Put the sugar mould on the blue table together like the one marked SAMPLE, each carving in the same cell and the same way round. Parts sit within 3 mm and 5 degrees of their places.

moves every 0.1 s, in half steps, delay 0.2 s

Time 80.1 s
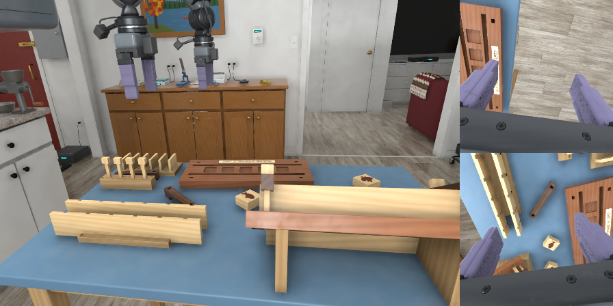C521 R446528421500600500515500599094e440408365 L477538508500600500515500599094e432425547

hold
R500494500 L500494500
R500480500e500482500 L500482500e500482500
R500464500e500464500 L500466500e500464500
R502454500e500454500 L502452500e498456500
R500450500e498452499 L500448500e496454501
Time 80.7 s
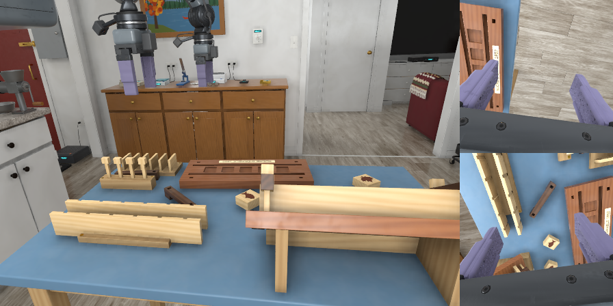C521 R446525421500600500515500599094e440406365 L477535508500600500515500599094e431423547

R500454500e498456499 L498454500e498456500
R500462500e500462500 L498462500e500460500
R500472500e505468503 L500472500e504464499
R500486500e505480505 L502486500e506478499
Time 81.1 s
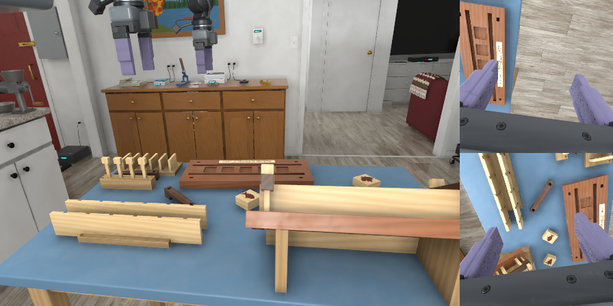C521 R446515421500600500515500599094e440396365 L477525508500600500515500599094e431413547

Le504492499
L498500500
hold
hold
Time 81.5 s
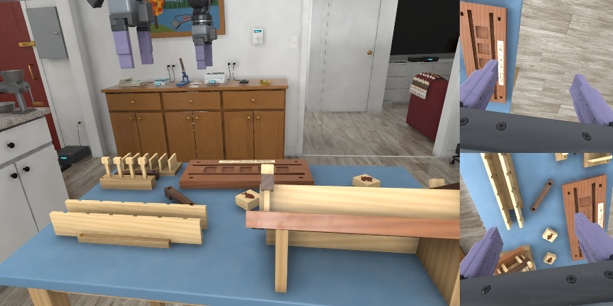C521 R446512421500600500515500599094e440391366 L477522508500600500515500599094e432408547

R500498500
B502500496
B505500487
B509501476
B514501467
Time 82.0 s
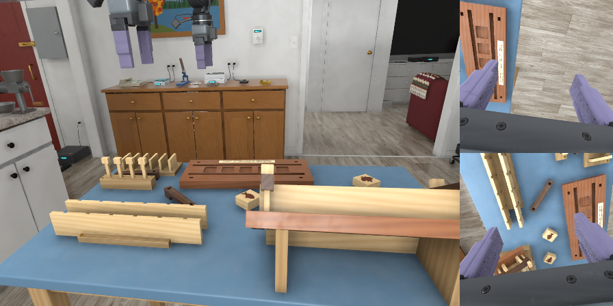C521 R446512421500600500515500599094e440391365 L477522507500600500515500599094e432408547

B518501458
B521501449
B523501442
B526500436
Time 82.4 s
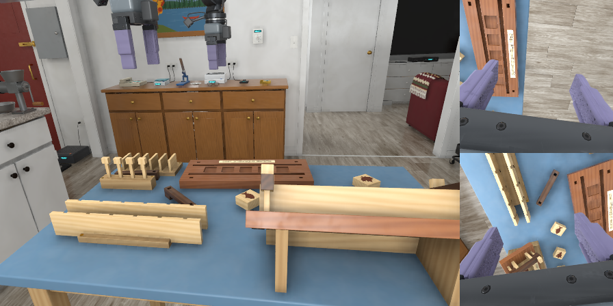C521 R452512412500600500525500597094e440391358 L491522496500600500525500597094e450408539

B529500431
B531500426
B531501423
B532501421
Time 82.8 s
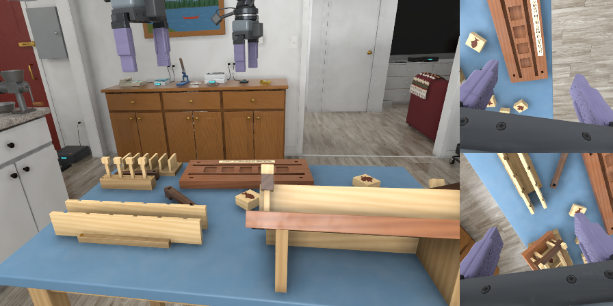C521 R460512394500600500543500590094e438391342 L514522468500600500543500590094e482408518

B532500422
B532500423
B530500425
B529500429
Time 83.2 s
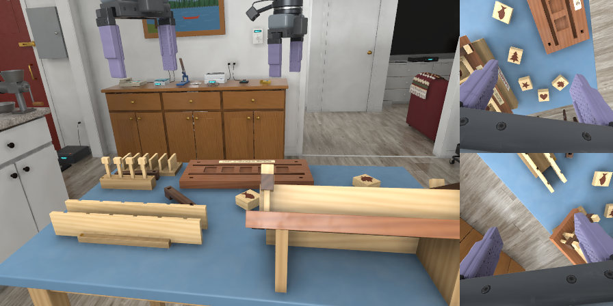C521 R464512370500600500563500577094e431391325 L535522429500600500563500577094e516408485

B527500433
B525501439
B522501446
B519501454
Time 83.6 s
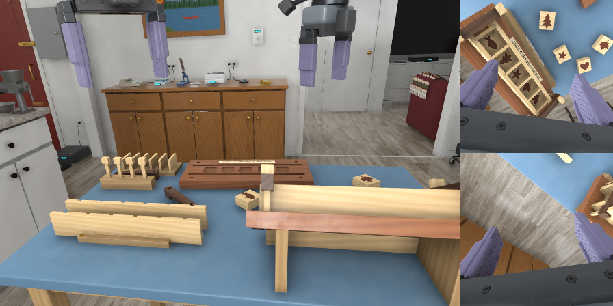C521 R463512347500600500579500562094e421391311 L545522389500600500579500562094e539408448

B515501463
B511501472
B507500482
B503500492
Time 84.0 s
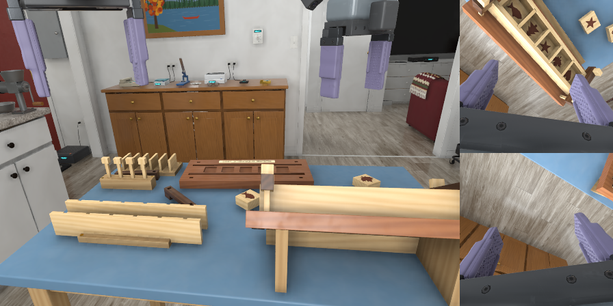C521 R460512332500600500587500549094e412391303 L547522362500600500587500549094e550408421

hold
hold
hold
hold
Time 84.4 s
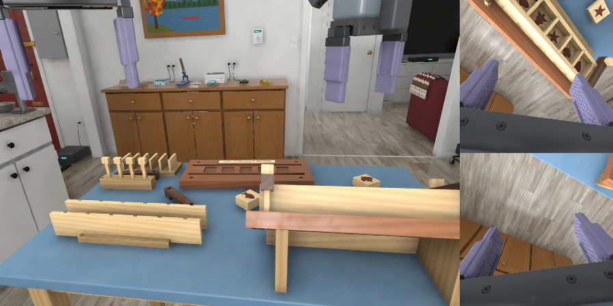C521 R459512329500600500589500546094e410391301 L547522356500600500589500546094e552408415

hold
L502500501
L507500502500502500500
L512500505500506500500
L516500506500508498500
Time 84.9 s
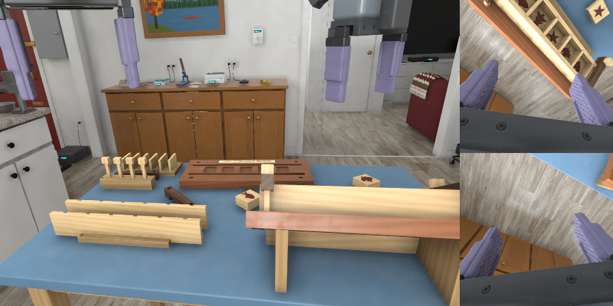C521 R459512329500600500589500547094e410391301 L547522356500600500589500546094e552408416

L521500509500508498500
L526500512500510498500e499498513
L529500515500514498500e498496515
L533502516500516498500e499498519
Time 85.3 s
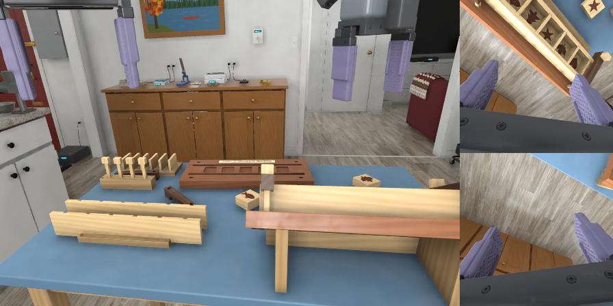C521 R459512329500600500589500547094e410391301 L551522358501600500591499541094e552408418

L538502519498516499500e499504521
L541502523498518499500e498502525
L542504528500522498500
L543506530500524498500
